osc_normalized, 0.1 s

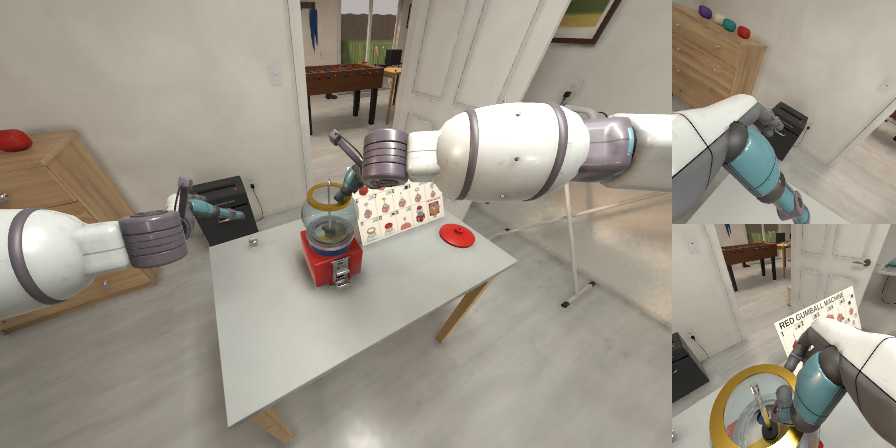R 761 -21 1023, 24 48 -84, 87 -49 -2, 12, tips 24 35 133, 26 82 135, 9 54 93. L 721 328 999, 74 -35 -57, -43 -91 0, 119, tips 22 14 152, 30 -130 153, 5 -131 154. Base. Head 0 41. Camera 227 0 1377, 75 0 -66, 0 -100 0

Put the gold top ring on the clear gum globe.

[0.003, -0.004, 0.044, 0.000, 0.000, 0.000, 0.80, 0.000, 0.000, 0.000, 0.000, 0.000, 0.000, 0.000, 0.000, 0.000, 0.000, 0.000, 0.000, 0.000, 0.000, 0.000, -1.00, 0.000, 0.000, 0.000, 0.000, 0.000, 0.000, 0.000, 0.000, 0.000, 0.000, 0.000, 0.000, 0.000, 0.000]
